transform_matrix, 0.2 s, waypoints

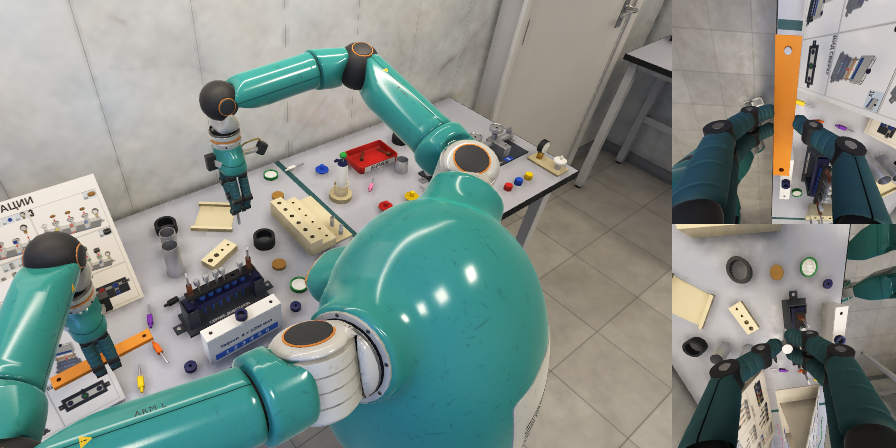R 447 -60 238, -8 4 -100, -92 38 9, 2, tips 0 -11 145, 12 9 147, -12 9 146. L 402 323 194, 0 1 -100, 94 -34 0, 17, tips 0 17 145, 12 -17 147, -12 -16 147. Base. Camera -146 509 924, 38 -63 -67, -84 -55 4
right matrix: -0.383 -0.920 -0.080 0.447 -0.924 0.382 0.036 -0.060 -0.003 0.088 -0.996 0.238; gripper: 0.002; thumb: 0.000 -0.011 0.145; index: 0.012 0.009 0.147; middle: -0.012 0.009 0.146
left matrix: 0.338 0.941 -0.003 0.402 0.941 -0.338 0.005 0.323 0.004 -0.004 -1.000 0.194; gripper: 0.017; thumb: 0.000 0.017 0.145; index: 0.012 -0.017 0.147; middle: -0.012 -0.016 0.147
base: 0.000 0.000 0.000

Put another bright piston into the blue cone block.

right matrix: -0.351 -0.933 -0.081 0.443 -0.936 0.349 0.033 -0.017 -0.003 0.088 -0.996 0.222; gripper: 0.000; thumb: 0.000 -0.009 0.145; index: 0.012 0.007 0.146; middle: -0.012 0.008 0.146
left matrix: 0.338 0.941 -0.003 0.402 0.941 -0.338 0.005 0.323 0.003 -0.004 -1.000 0.194; gripper: 0.002; thumb: 0.000 0.002 0.139; index: 0.012 -0.004 0.142; middle: -0.012 -0.004 0.142
